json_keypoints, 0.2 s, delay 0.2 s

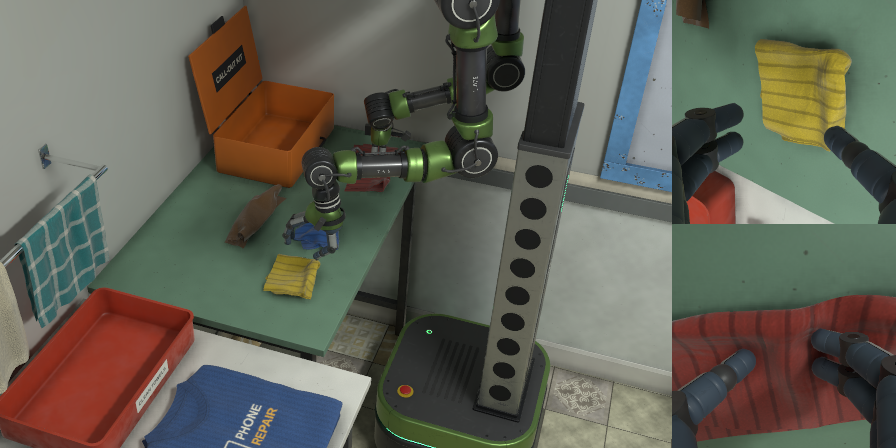R 357 -181 18, 0 1 -100, -16 99 1, 40, tips 0 -30 145, 12 28 146, -12 28 146. L 374 360 117, 46 0 -89, -89 -1 -46, 59, tips 0 38 145, 12 -37 147, -12 -38 147. Base. Camera -241 1843 1401, 27 -75 -60, -94 -35 1
{"right": {"points": [356.7, -181.9, 137.5, 361.6, -210.5, 17.3, 351.8, -150.9, 17.8], "thumb": [0.0, -29.6, 145.2], "index": [11.5, 27.9, 146.3], "middle": [-11.5, 27.8, 146.4]}, "left": {"points": [319.6, 359.6, 223.7, 339.3, 359.4, 99.0, 409.5, 359.9, 135.0], "thumb": [0.0, 38.5, 145.4], "index": [11.5, -37.4, 146.7], "middle": [-11.5, -37.5, 146.7]}, "base": [0.0, 0.0, 0.000]}

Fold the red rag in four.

{"right": {"points": [356.3, -181.8, 136.6, 360.5, -206.5, 16.4, 352.1, -154.8, 16.8], "thumb": [0.0, -22.9, 143.6], "index": [11.5, 24.7, 145.3], "middle": [-11.5, 23.6, 145.7]}, "left": {"points": [319.8, 359.6, 223.6, 339.4, 359.4, 98.8, 409.7, 359.9, 134.9], "thumb": [0.0, 38.8, 145.4], "index": [11.5, -37.6, 146.8], "middle": [-11.5, -38.1, 146.7]}, "base": [0.0, -0.1, 0.000]}
